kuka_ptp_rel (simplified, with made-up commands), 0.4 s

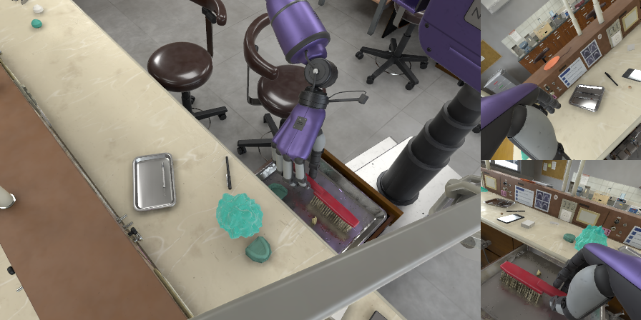R joints 101 46 -119 129 33 -45 102, 624 -108 -5, -6 34 -94, 97 26 3, 20, tips 26 57 218, 37 104 219, 7 101 219, -22 98 213, -48 101 192. L joints 19 73 13 108 71 -84 13, 673 738 216, 0 0 -100, -100 0 0, 168, tips 26 19 216, 37 -183 218, 7 -183 219, -22 -184 213, -49 -181 180. Torso joints 383. Camera 1129 216 945, -32 -44 -84, -83 55 2

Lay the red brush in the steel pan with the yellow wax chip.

R: PTP_REL {A1 1.85, A2 0.33, A3 0.42, A4 0.74, A5 2.56, A6 -0.29, A7 -1.01}
R: GRIP(45.9)
R: SET_thumb({thumb_x -0.2, thumb_y -16.3, thumb_z 0.3})
R: SET_index({index_x 0.0, index_y 16.7, index_z 0.1})
R: SET_middle({middle_x -0.1, middle_y 15.7, middle_z -0.3})
R: SET_ring({ring_x 0.0, ring_y 22.5, ring_z 0.1})
R: SET_little({little_x 0.5, little_y 16.8, little_z 0.0})
L: PTP_REL {A1 -0.08, A2 -0.03, A3 0.12, A4 0.03, A5 -0.01, A6 -0.03, A7 -0.02}
